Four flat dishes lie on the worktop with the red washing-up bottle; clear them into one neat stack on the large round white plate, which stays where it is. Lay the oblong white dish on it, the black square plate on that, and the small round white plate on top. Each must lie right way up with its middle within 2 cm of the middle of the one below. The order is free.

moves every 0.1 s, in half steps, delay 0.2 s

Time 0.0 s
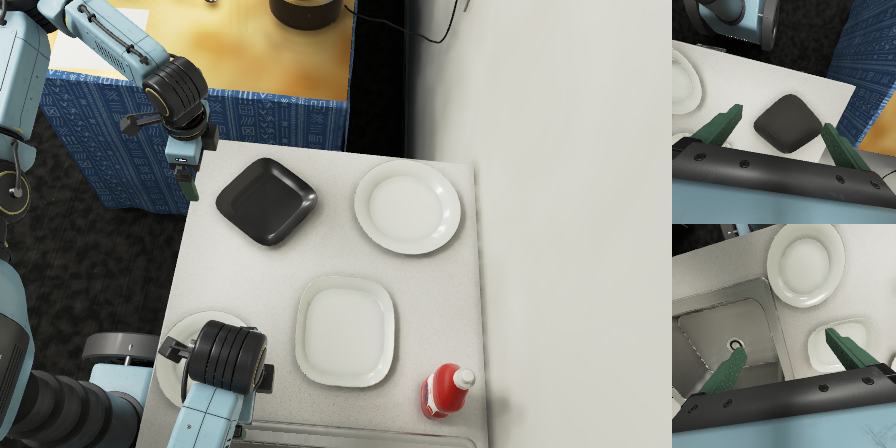C563 R481704282500600500506500600110e456661212 L454709379500600500507500600110e392653421

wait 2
L504502500496498500500
L510504502490496502500
L516508504484494502500e502528506
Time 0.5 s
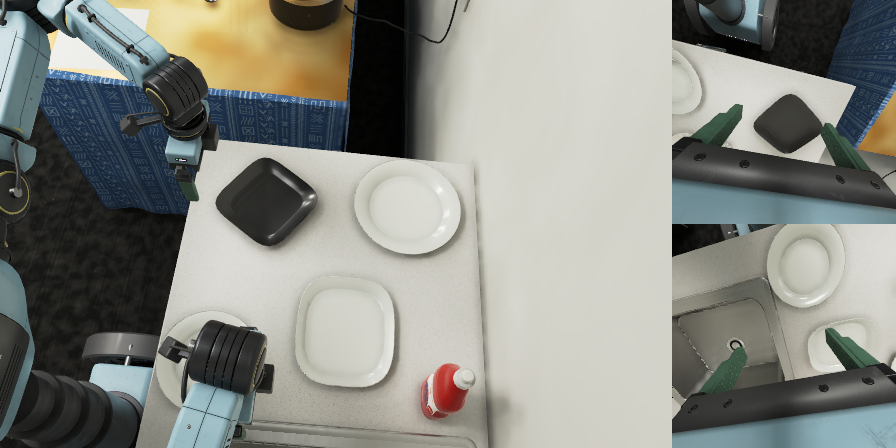C563 R481704282500600500506500600110e456661212 L454709379500600500507500600110e392653421

L520514502480492502500e502542510
L526518500474490504500e506548510
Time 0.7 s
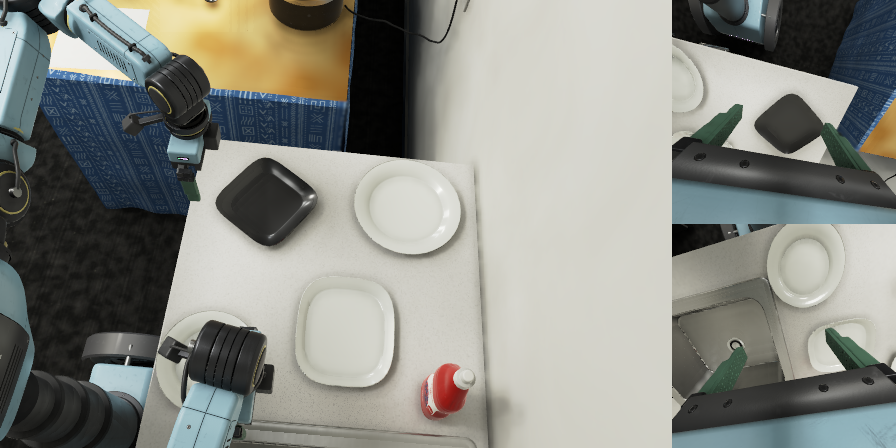C563 R481704281500600500506500600110e456661212 L455710379500600498506502600110e392654421

L534520498470490504500e512554508
L542524495466490504500e524560504
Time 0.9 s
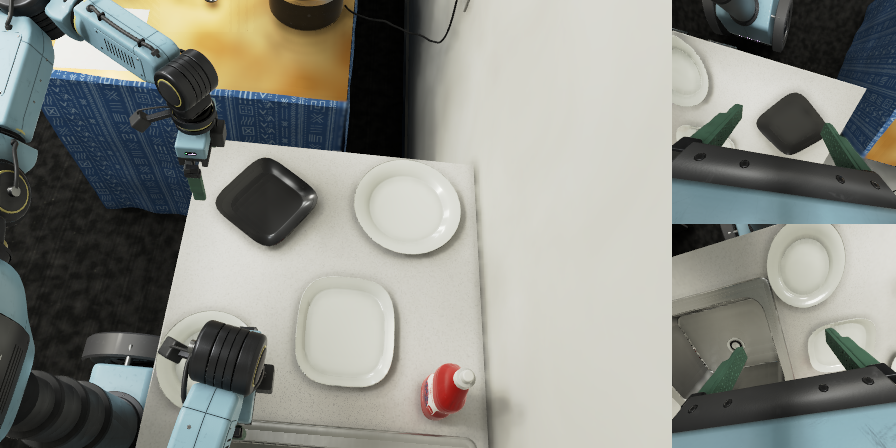C563 R481704282500600500506500600110e456661212 L457711379499599489502511599110e392659422

L550528491464490505500e530564500
L554532483462494505500e540566499
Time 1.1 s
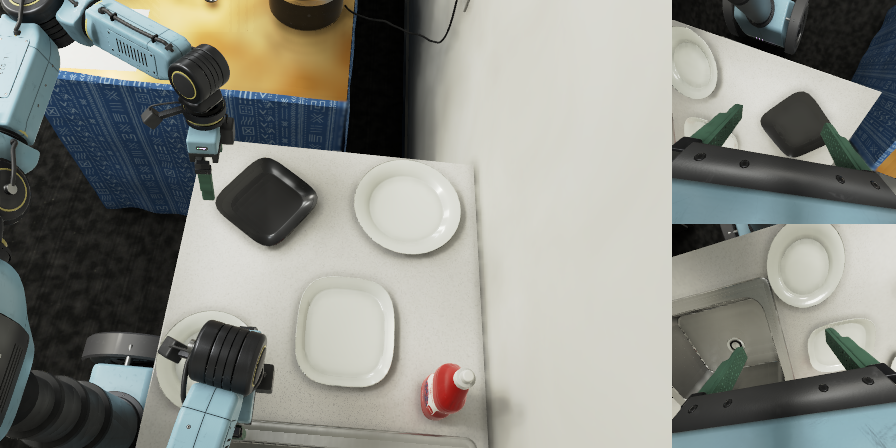C563 R481704282500600500506500600110e456661212 L461713379499597477498523597110e394664423

L560536475462496505500e550564491
L568536467464498505500e564556483
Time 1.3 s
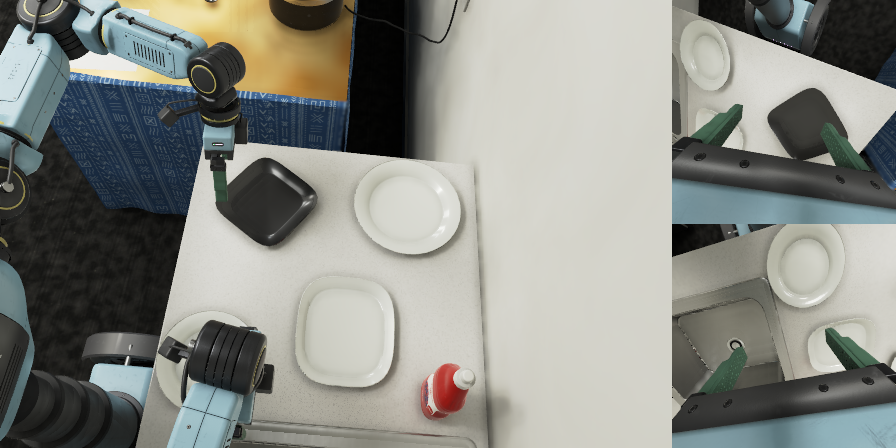C563 R481704282500600500506500600110e456661212 L466716378498593464494536593110e397671423

L573532457466500506500e568548477
L575528451470502506500e578538469
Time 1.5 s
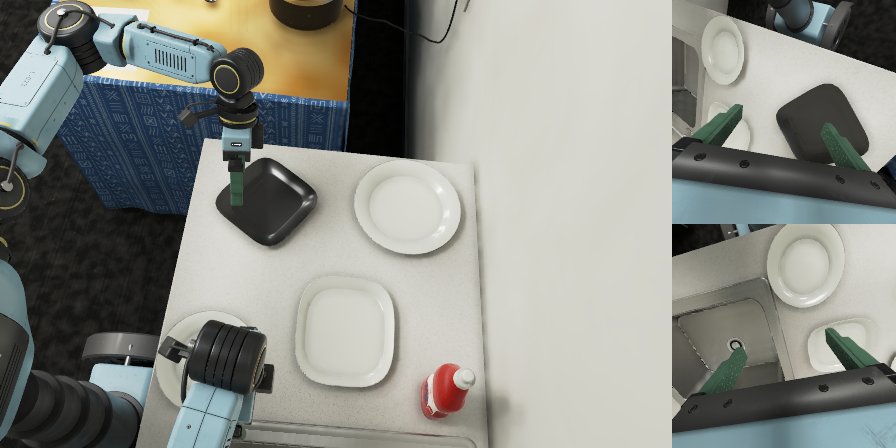C563 R481704282500600500506500600110e456660212 L472721376496587451492549587110e402679422

L577524447476504504500e585528461
L579518443482506502500e585514455
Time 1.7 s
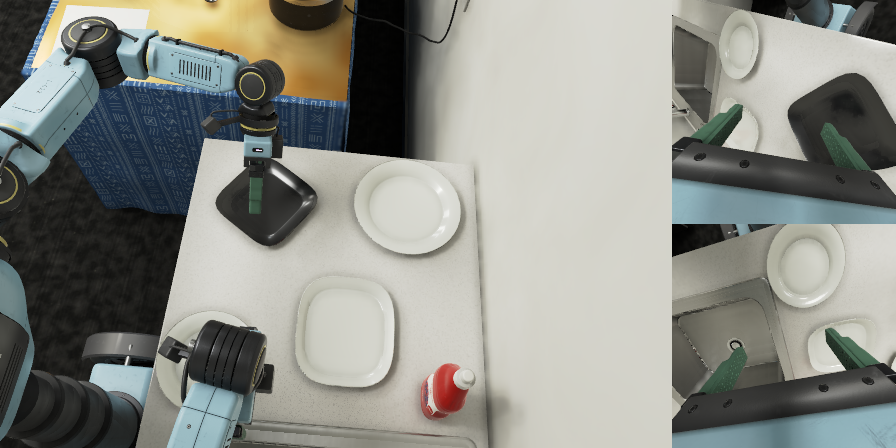C563 R481704282500600500506500600110e456661212 L480724371494579440491560580110e410684420

L577512443488506500500e587500451
L577504447492506498500e581484449
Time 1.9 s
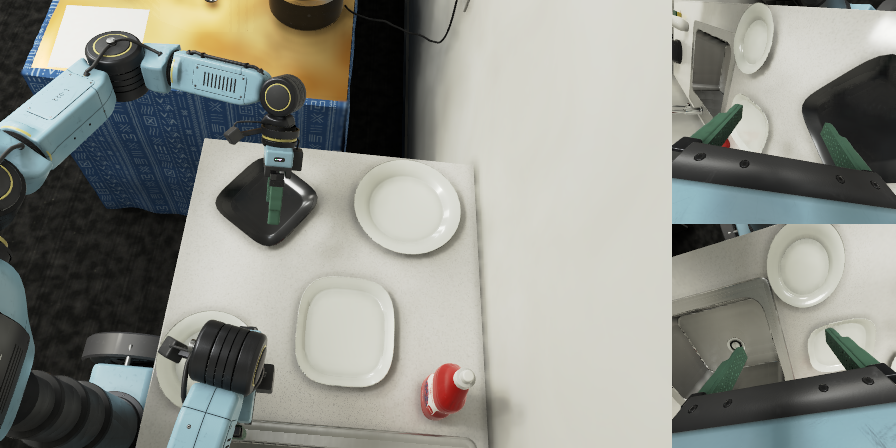C563 R481704282500600500506500600110e456661212 L489727365492573432491567574110e420688415

L573496455498504496500e573478449
L569488461502504494500e563468449
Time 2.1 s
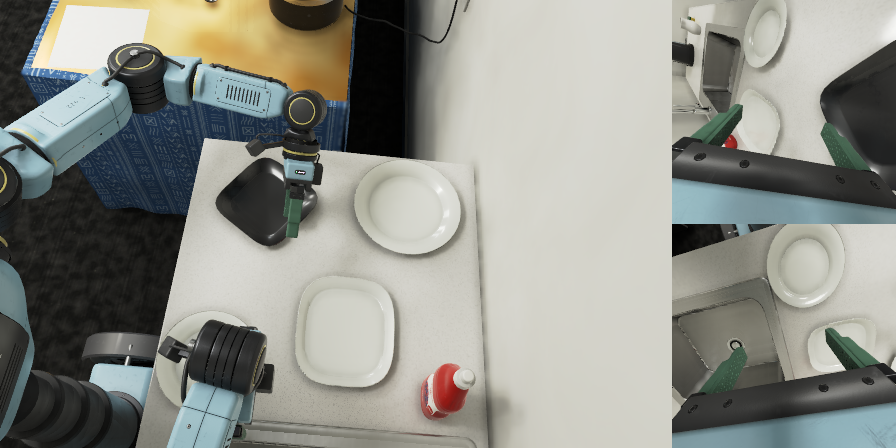C563 R481704282500600500506500600110e456661212 L498728359490570429492571570110e429688410

L562482469506502492500e555462453
L558476477508502490500e547464455
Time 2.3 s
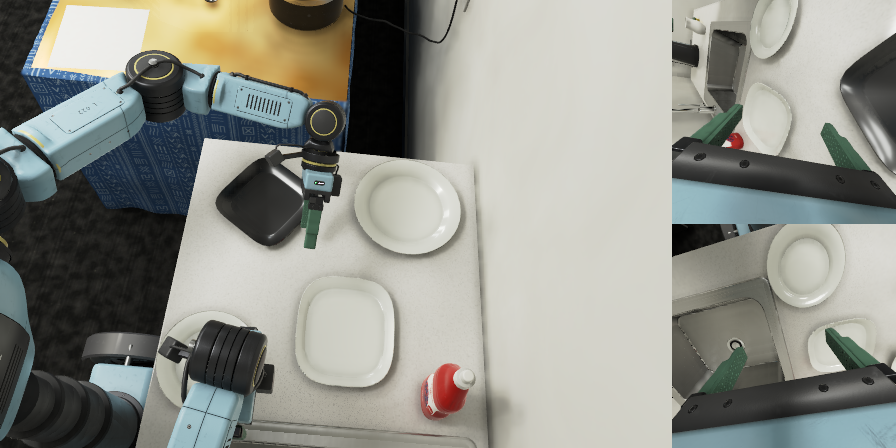C563 R481704282500600500506500600110e456661212 L506728354489569428495571570110e438685404

L550474483508502490500e539468459
L542472489508500490500e528468468
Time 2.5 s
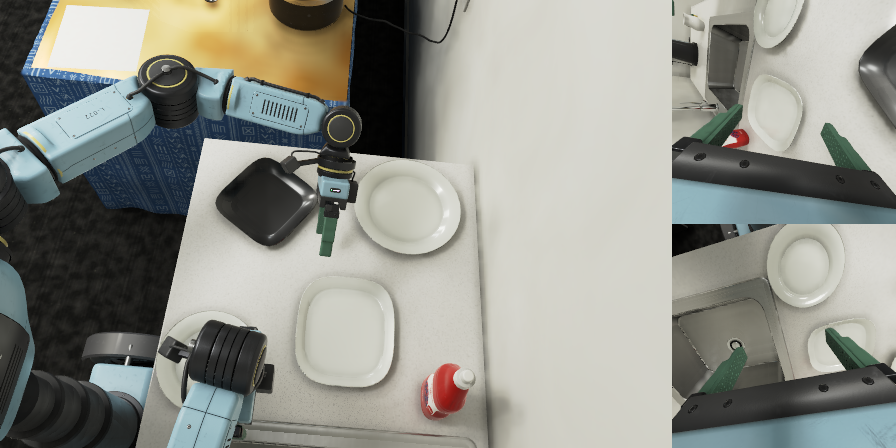C563 R481704282500600500506500600110e456661212 L513726351490571430498570571110e444681399

L534474492506500492500e522470474
L524482494506500494500e514478478
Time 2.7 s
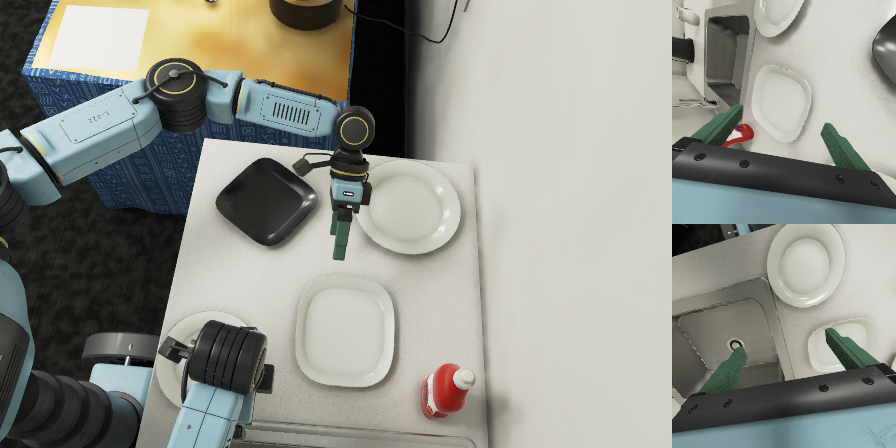C563 R481704282500600500506500600110e456661212 L519723349492573432501568573110e449678394

L516488496504500496500e508484486
hold
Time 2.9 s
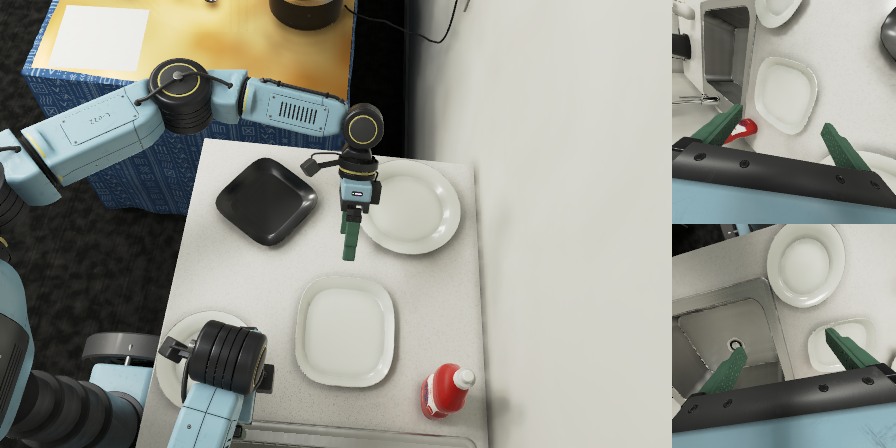C563 R481704282500600500506500600110e456660212 L523720348495575434503566575110e451674391

L502498502
hold
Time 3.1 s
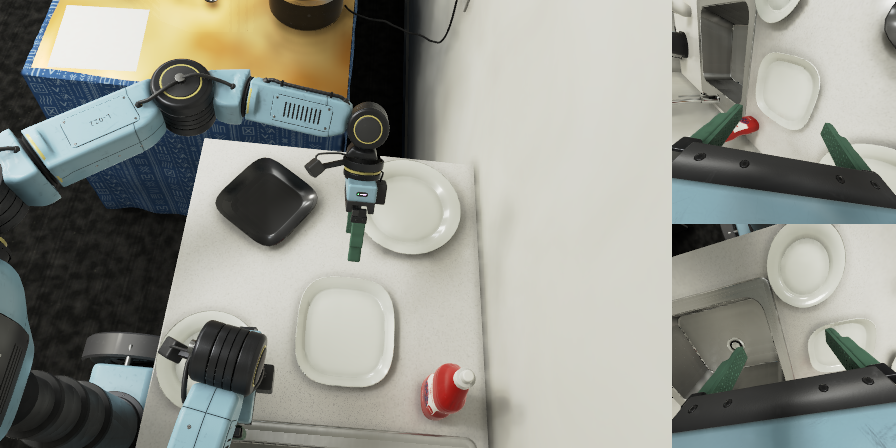C563 R481704282500600500506500600110e456661212 L524719348496576436504564576110e452673389

hold
L500506498500500500495
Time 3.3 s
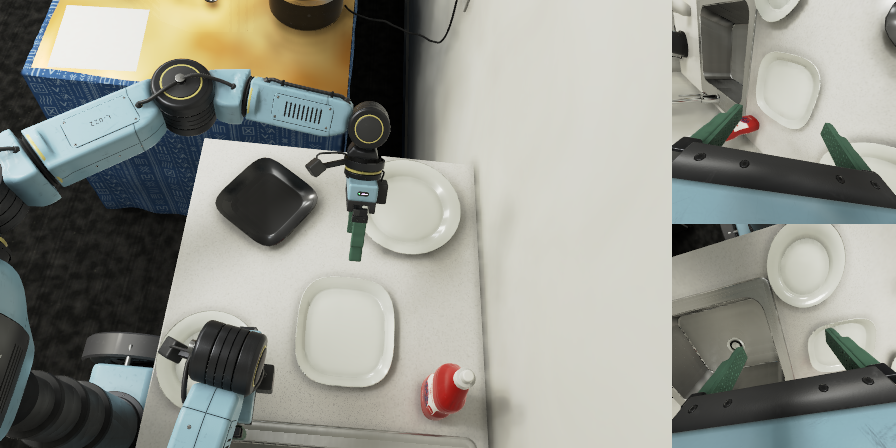C563 R481704281500600500506500600110e456661212 L525718348496577436504564576110e452672389

L500512500500500498479
L500520500
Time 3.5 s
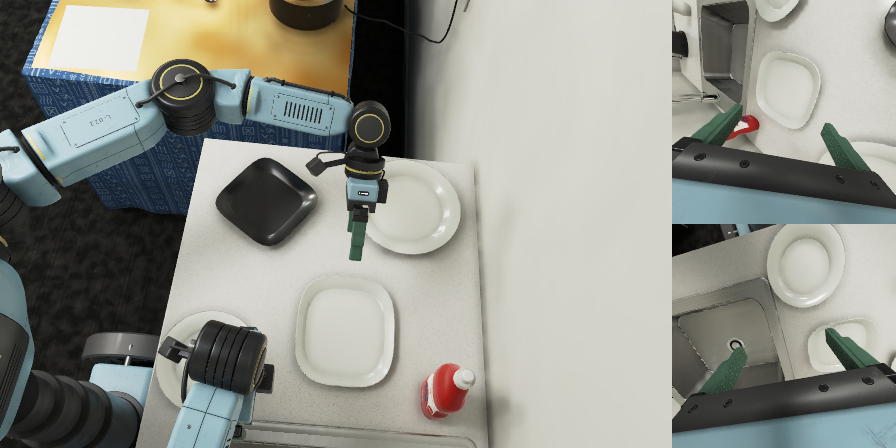C563 R481704282500600500506500600110e456661212 L525718348496577436504564576110e452672389

L500528500500500500479
L500534500
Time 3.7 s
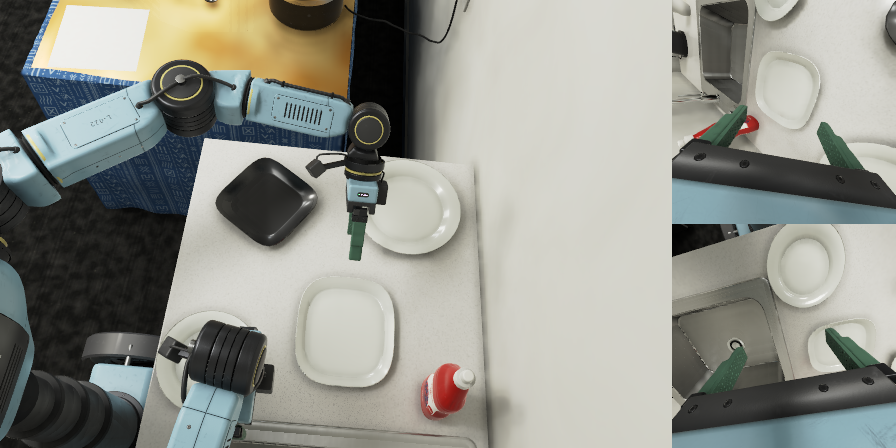C563 R481704282500600500506500600110e456661212 L525719348496577436505564576091e452673389

L502536500500500500476
L500538500
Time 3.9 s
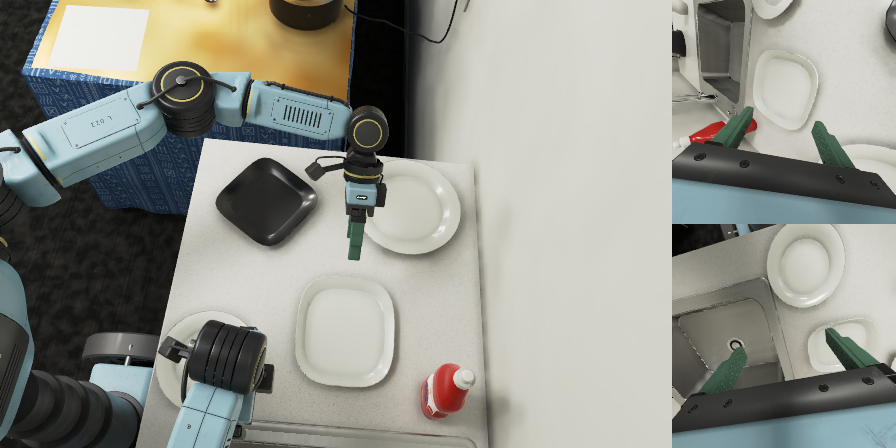C563 R481704282500600500506500600110e456661212 L525721348496577436505564576083e452674389

L502538500500498500477
L502540500
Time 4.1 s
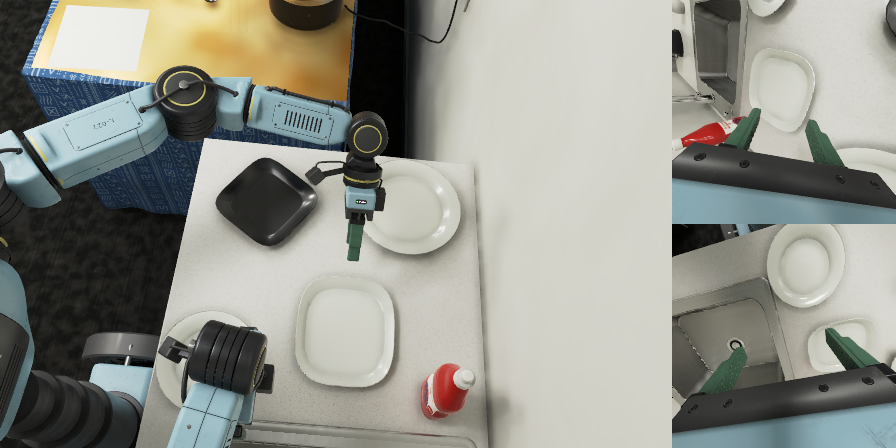C563 R481704282500600500506500600110e456661212 L525726348496577436505564576057e453676389

L502540498500500500486
L500542500
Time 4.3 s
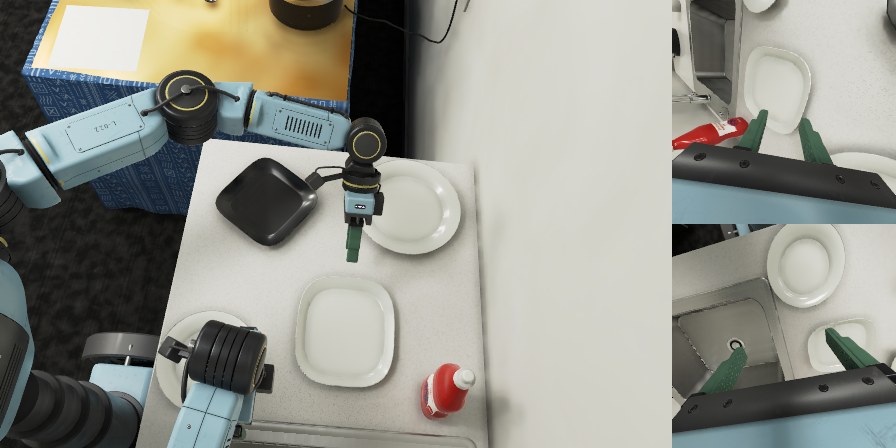C563 R481704282500600500506500600110e456661212 L525730348496577436504564577038e453679388

L500542500
L502534500
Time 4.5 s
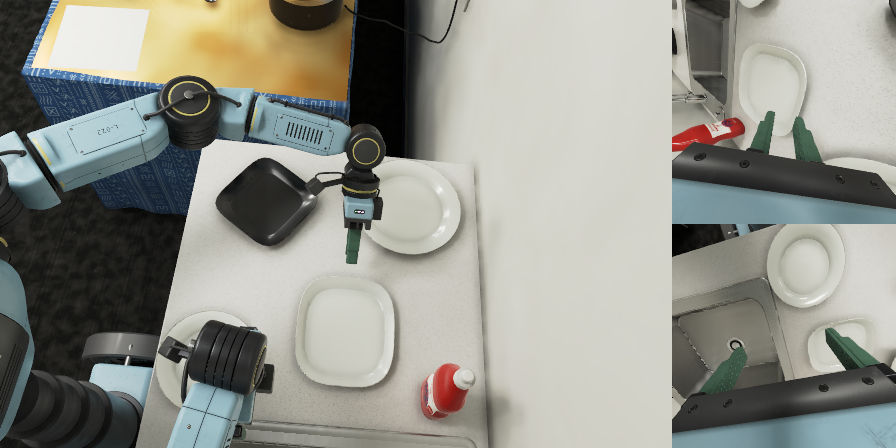C563 R481704282500600500506500600110e456661212 L525735348496577436504564576023e453681387

L502526500
L500514500
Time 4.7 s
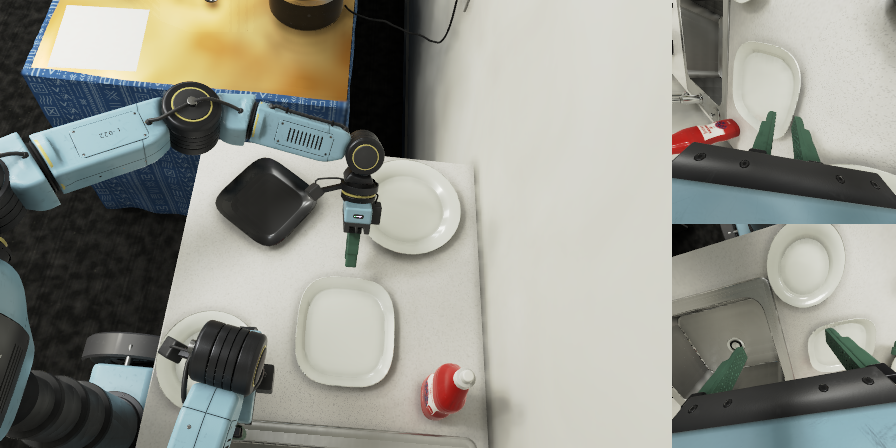C563 R481704282500600500506500600110e456661212 L525739348496577436504564576024e454683386

hold
hold
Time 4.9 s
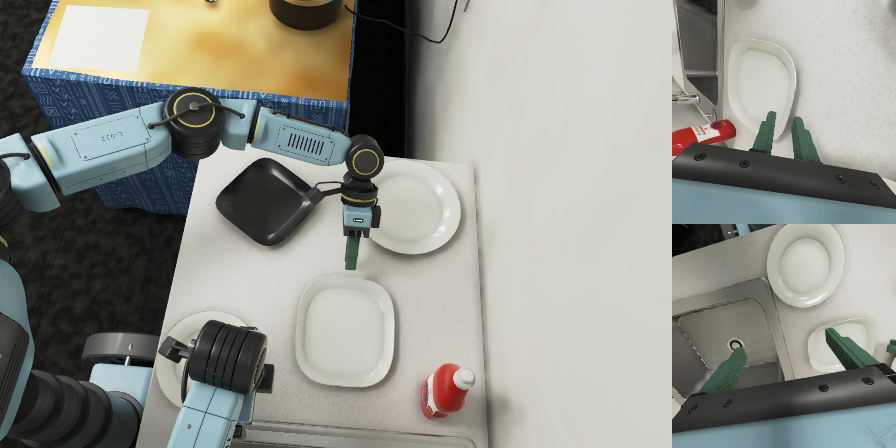C563 R481704282500600500506500600110e456661212 L525742348496577436504564576024e454685385

hold
L500506494
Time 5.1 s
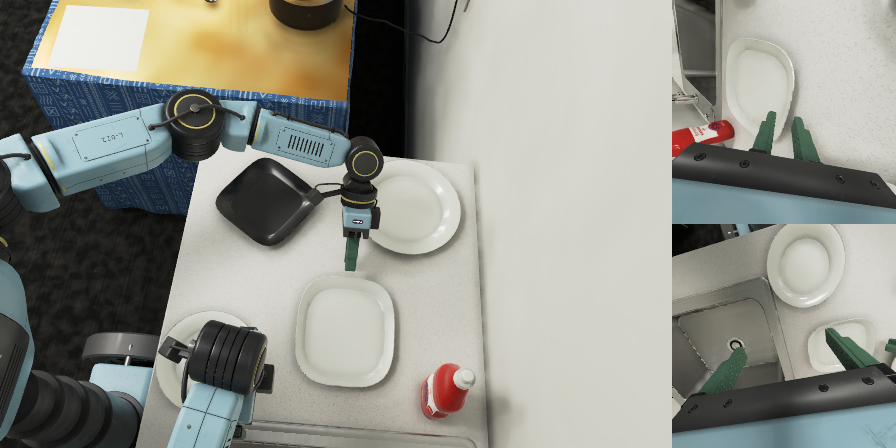C563 R481704282500600500506500600110e456661212 L525743348496577436504564577024e454685385

L500514486
L498524478e506504492
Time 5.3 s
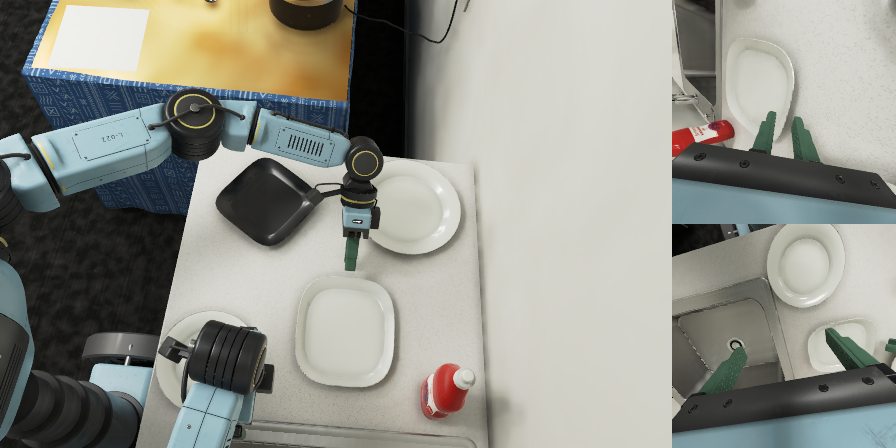C563 R481704282500600500506500600110e456661212 L525743348496577436504564577024e454685385

L498530476
L498528478
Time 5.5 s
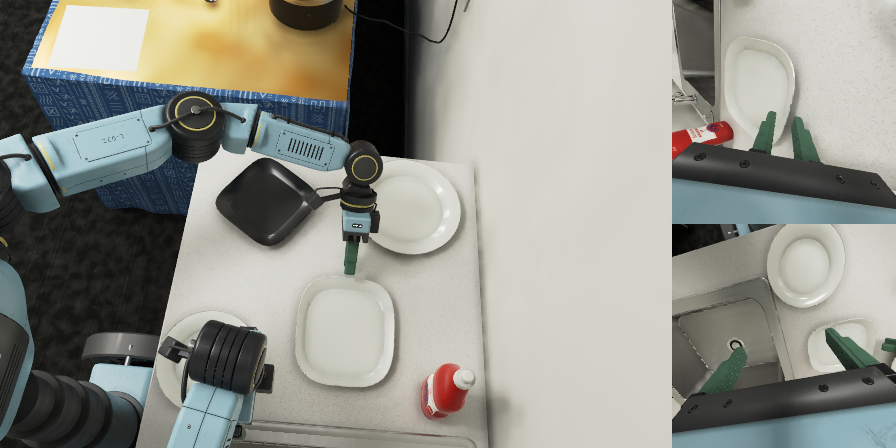C563 R481704282500600500506500600110e456661212 L525745346496577436504564577024e454686385

L498520484
L500512492
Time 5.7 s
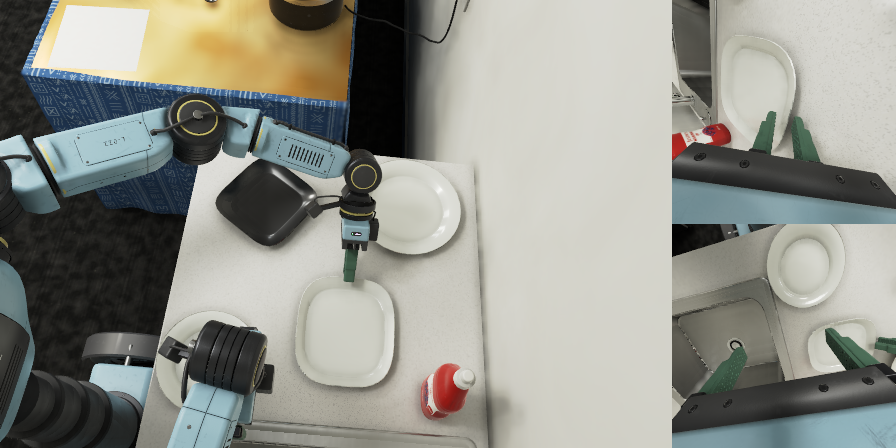C563 R481704282500600500506500600110e456661212 L525749343496577436504564577024e455687384

L500508496
hold
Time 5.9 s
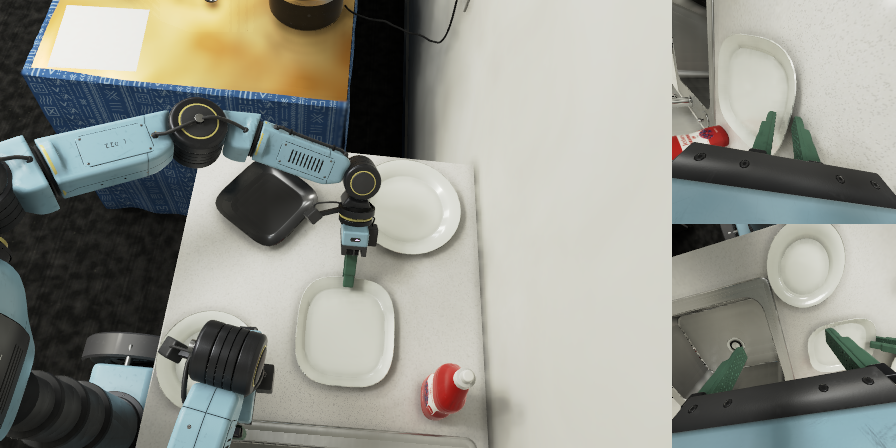C563 R481704282500600500506500600110e456661212 L525750342496577436505564577024e455688383

hold
L500504494
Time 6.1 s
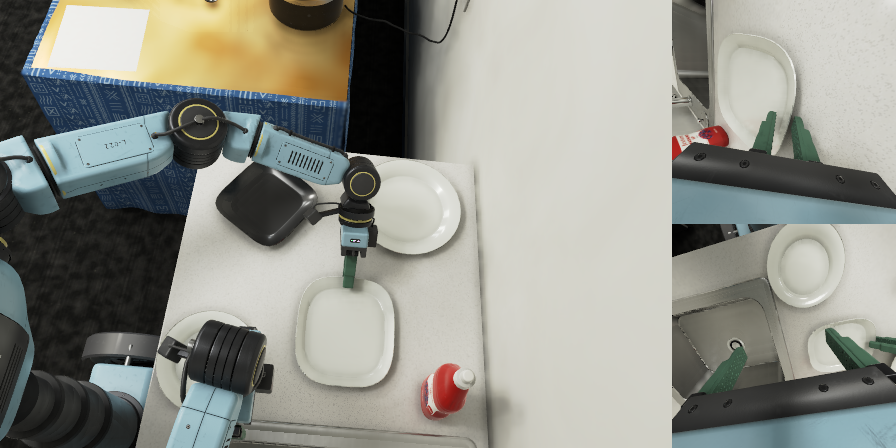C563 R481704282500600500506500600110e456661212 L525750342497577436505564577023e455688383

L500502490
L500500486
L498500486500500500477
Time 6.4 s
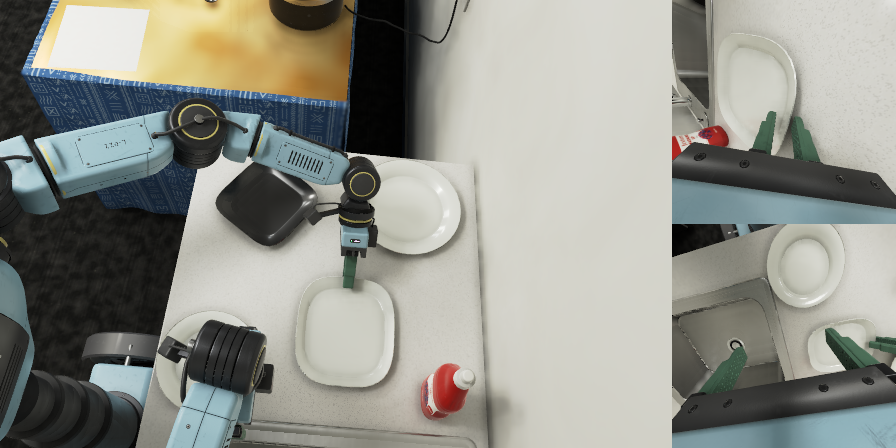C563 R481704282500600500506500600110e456661212 L525750342497577436504564577024e455688383

L498500492
hold
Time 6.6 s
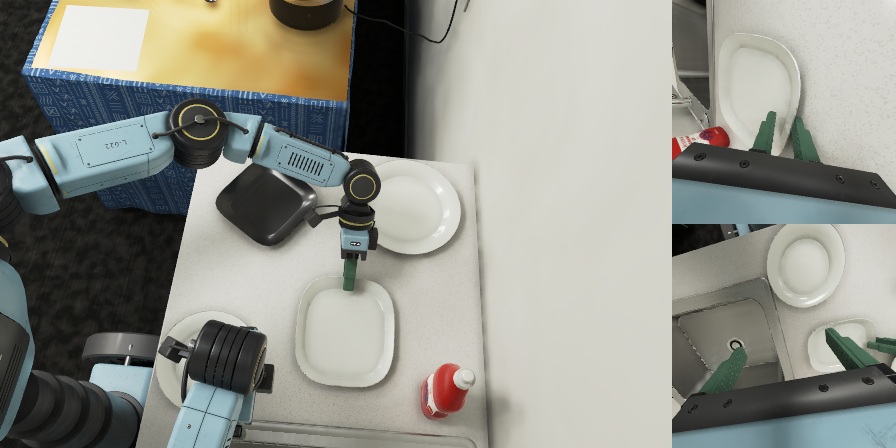C563 R481704282500600500506500600110e456661212 L525750340496577436505564577023e455688383

hold
hold
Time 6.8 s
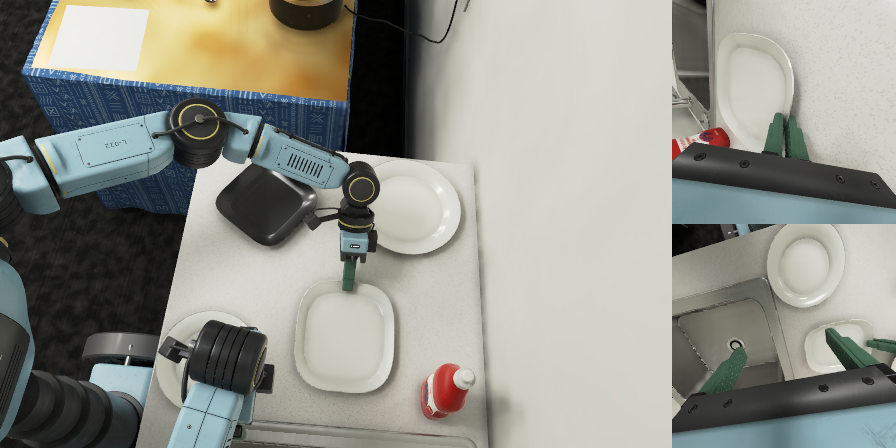C563 R481704282500600500506500600110e456661212 L525751339497577436504564577006e455688383

hold
L500492500
L500480500506500500500
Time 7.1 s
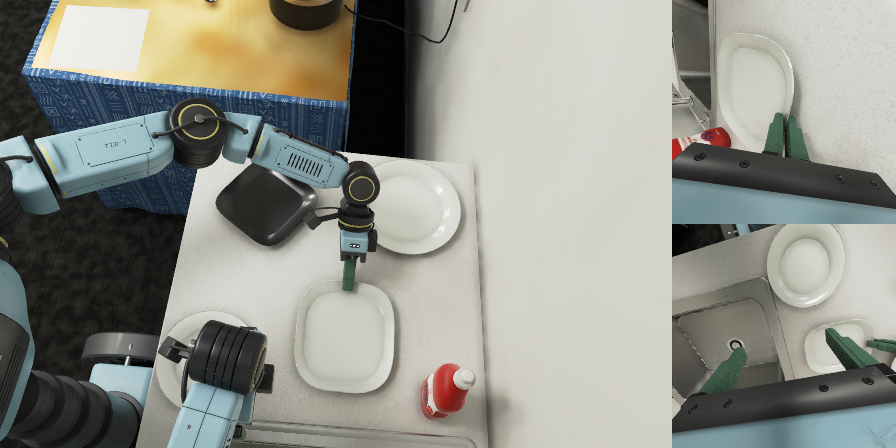C563 R481704282500600500506500600110e456661212 L525750339497576436505564576005e455688383

L500462496514500498500
L500450494520500498500
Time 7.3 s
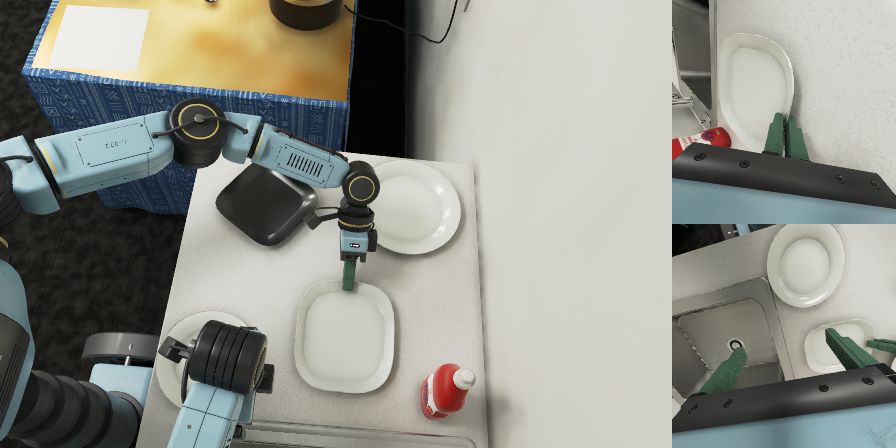C563 R481704282500600500506500600110e456661212 L525750339497576435504565576005e455688383

L500444490524500498500
L498444492524500498500
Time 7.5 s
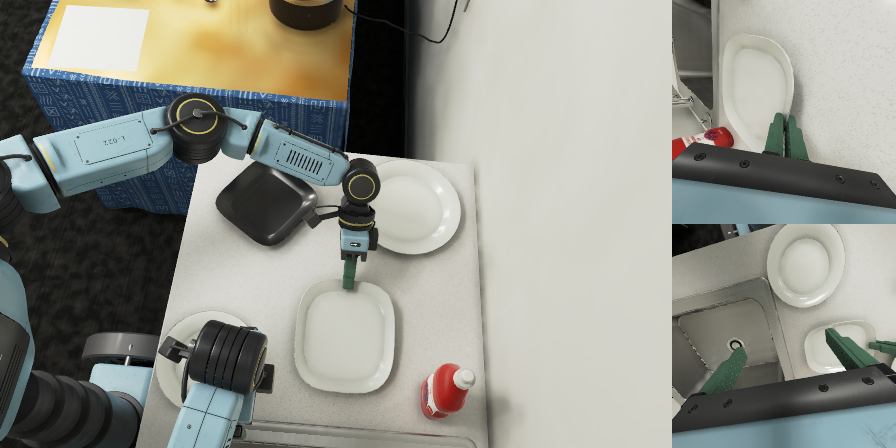C563 R481704282500600500506500600110e456661212 L525748339497578437504563578005e455685385

Re500498500 L498444492516502498500e502452498
L498448494506502500500e500464498
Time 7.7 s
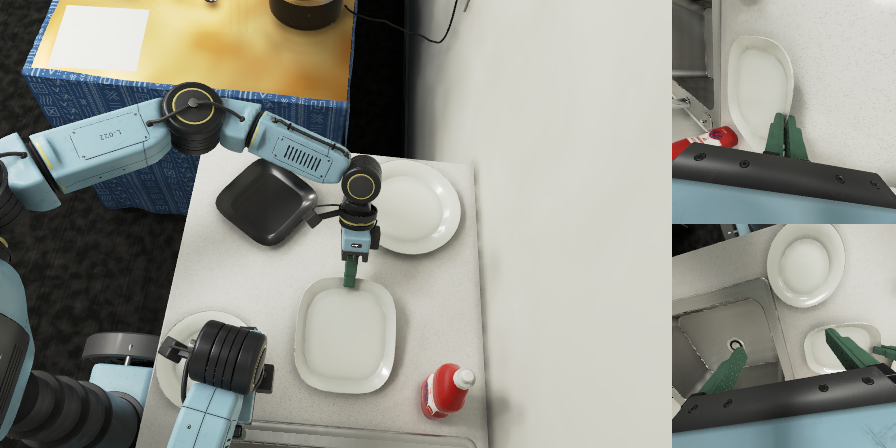C563 R481704282500600500506500600110e456661212 L525740338497584445505555584004e455680385

L500462496e500478498
L500476500498500500500e502490500
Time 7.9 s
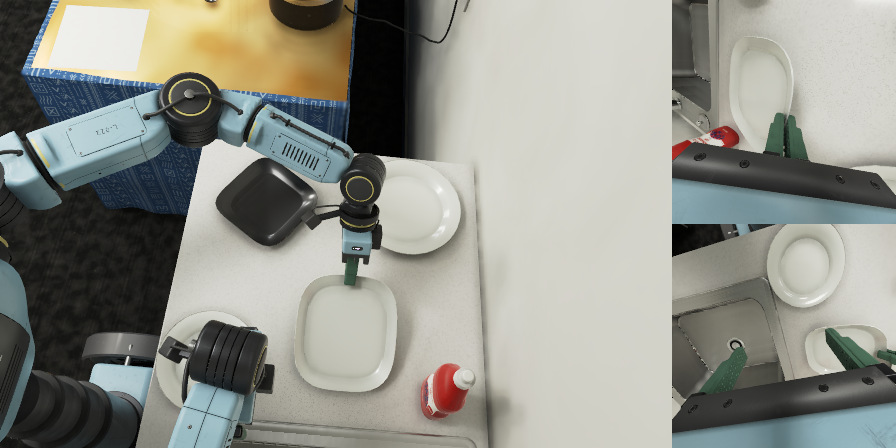C563 R481704282500600500506500600110e456661212 L525734337498588453506548588004e455674385

L500486500
hold
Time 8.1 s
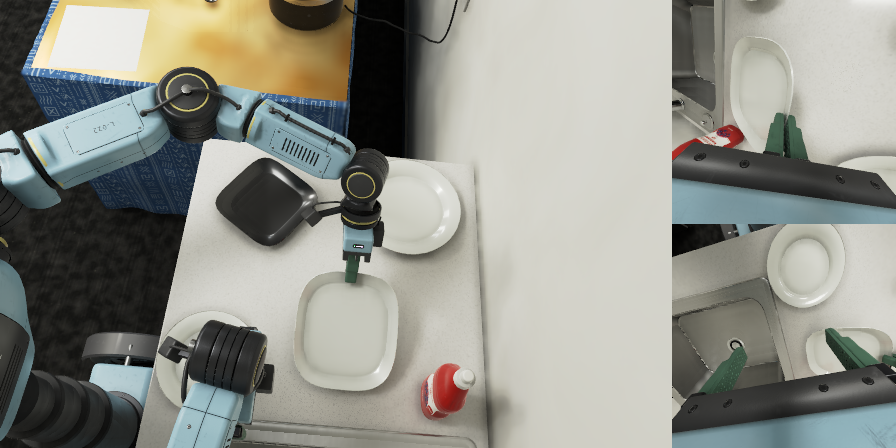C563 R481704282500600500506500600110e456661212 L525730337498588453506547588004e455671385

L500496500496500500500
L500498500
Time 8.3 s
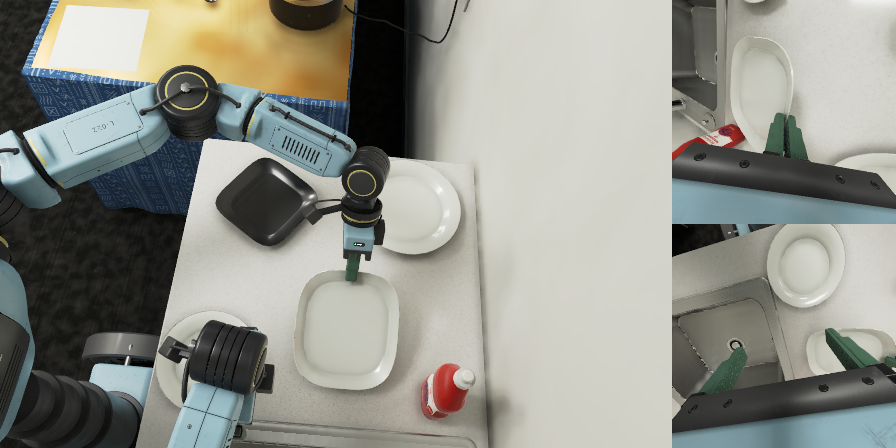C563 R481704282500600500506500600110e456661212 L525729337498589454506546588004e455671385

L500498500496498500500
L502496508496494500500
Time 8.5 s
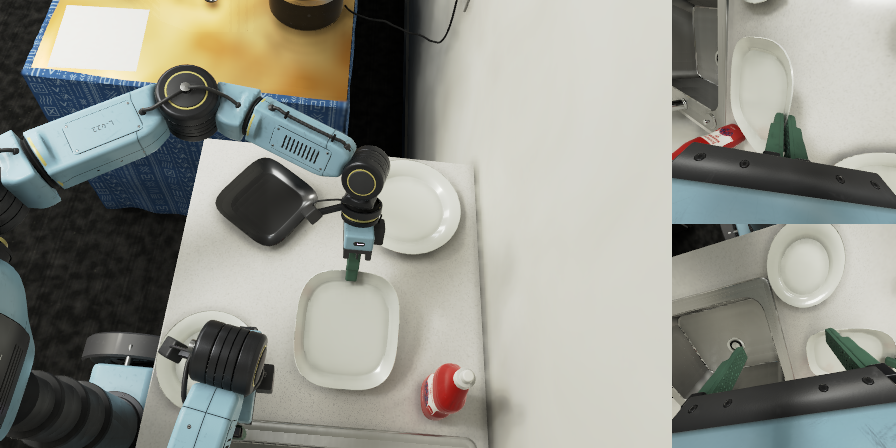C563 R481704282500600500506500600110e456661212 L525729337498589454506547588004e455671385

L502494518494490500500
L506490534492484500500
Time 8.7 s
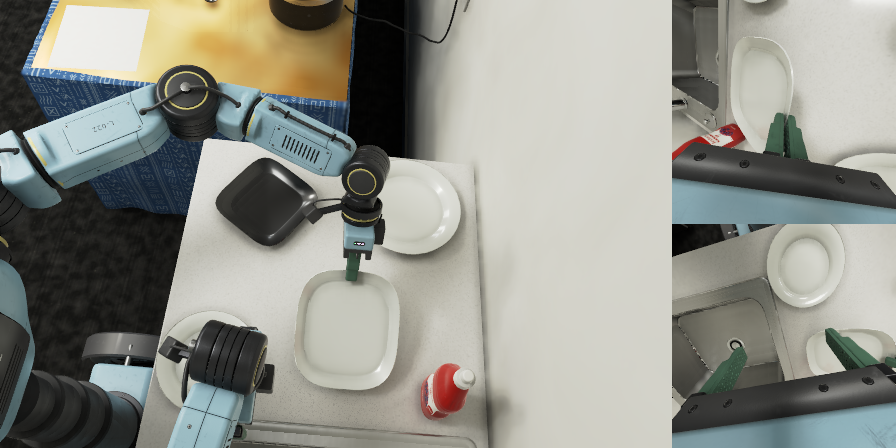C563 R481704282500600500506500600110e456661212 L525729337498588453506547588004e455671385

L507488548492478500500
L509488560492470500500
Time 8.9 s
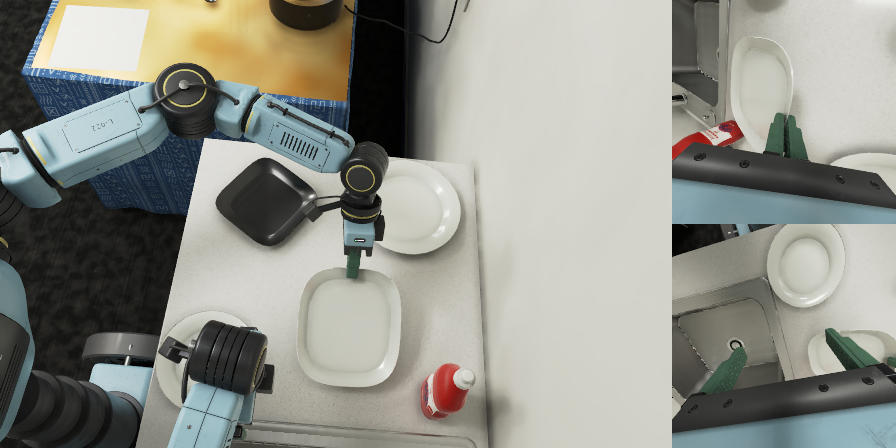C563 R481704281500600500506500600110e456661212 L525728339500588452502548588004e454671387

L511488566494466500500
L511490568496466502500e470490534
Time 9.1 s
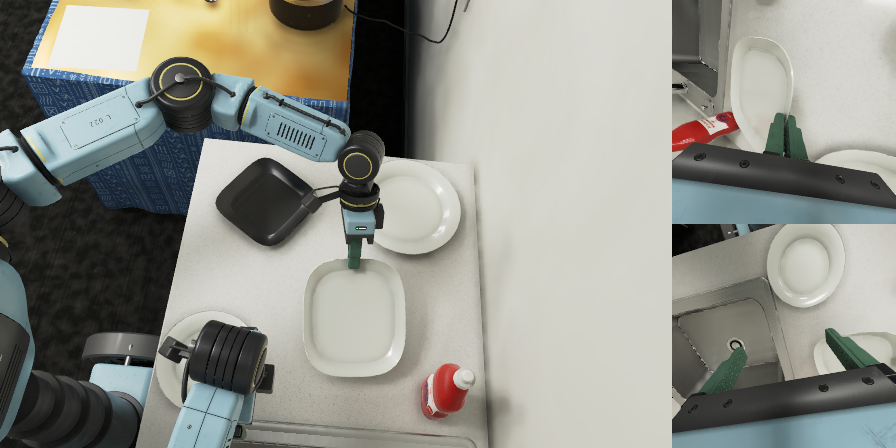C563 R481704282500600500506500600110e456661212 L526727344504587450495550586004e452671390

L511492564496466502500
L513494562498466500500
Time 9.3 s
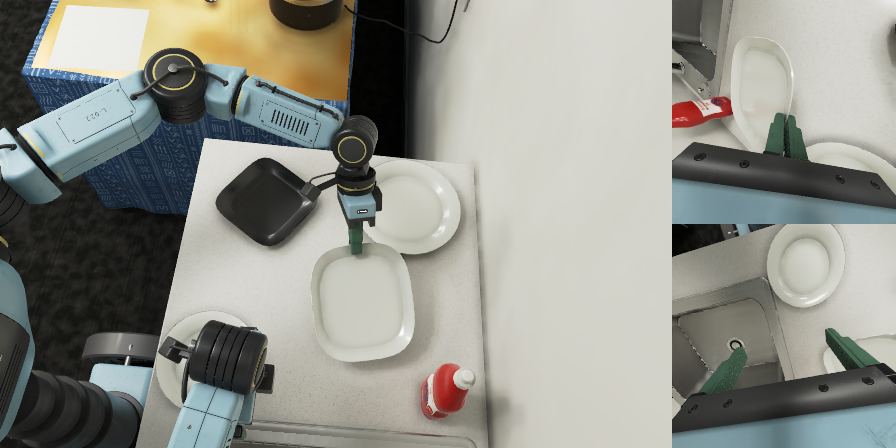C563 R481704282500600500506500600110e456661212 L527727351511586450484552584004e448671394

L511496560498466498500
L511498560498466500500
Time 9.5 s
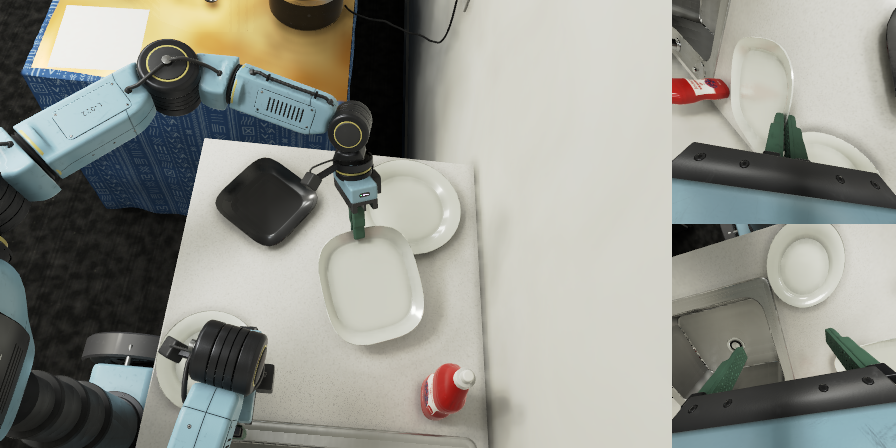C563 R481704282500600500506500600110e456660212 L528726358517585451472552581004e445670397

L513498560498464500500
L515498556498464498500
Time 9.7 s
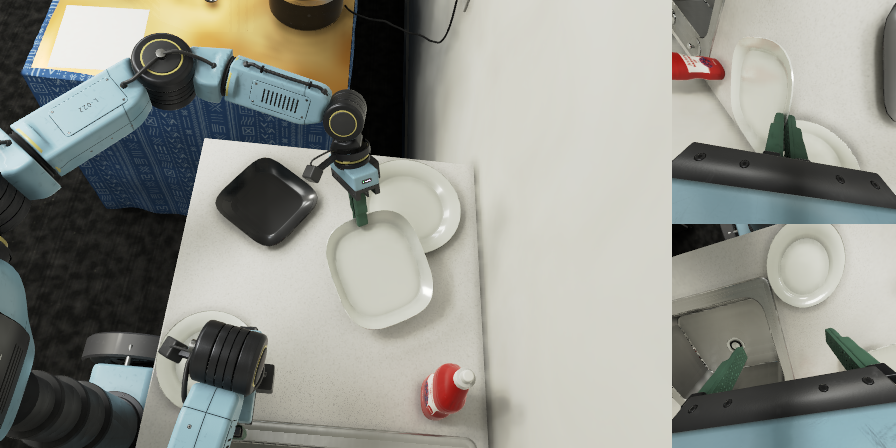C563 R481704282500600500506500600110e456661212 L529726363521586453465552578004e443670400

L515498554498466498500
L517500554496466500500
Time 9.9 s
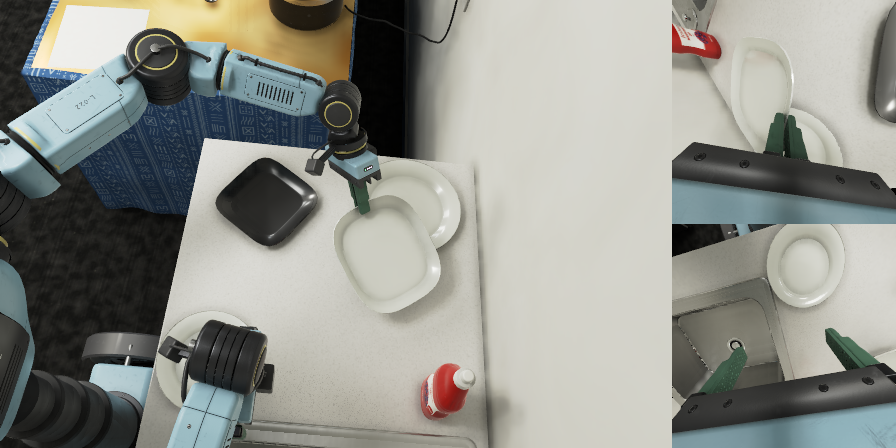C563 R481704282500600500506500600110e456661212 L530726370527586456454552572004e441670402

L519500554498466500500e494490504
L519502552498466498500e498492504
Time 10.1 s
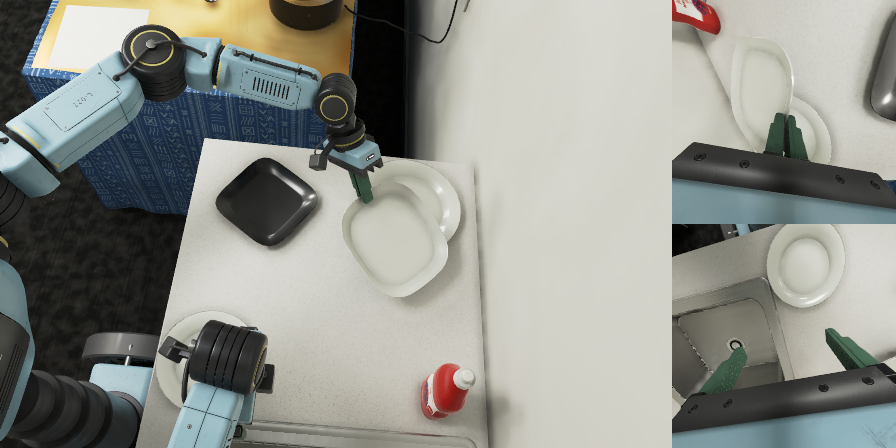C563 R481704282500600500506500600110e456661212 L532726378535585461443552564004e439670404

L519500548498466498500
L517508546498468498500
